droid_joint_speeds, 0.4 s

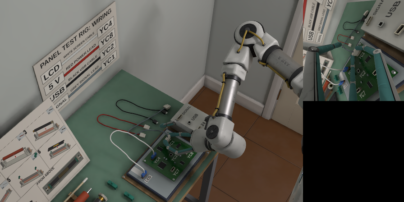R joints 90 37 -116 134 -160 95 117, 517 -137 65, 81 -13 -58, -57 11 -82, 44, tips 0 -51 199, 16 3 202, -17 6 202. Torso joints 385. Base. Camera 142 731 1437, 29 -56 -78, -89 -46 0

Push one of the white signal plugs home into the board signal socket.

[0.00, 0.00, 0.00, 0.00, -0.01, 0.00, 0.00, 0.74, 0.000, 0.000, 0.000, 0.000, 0.000, 0.000, 0.000, 0.000, 0.000, 0.000, 0.000, 0.000, 0.000]
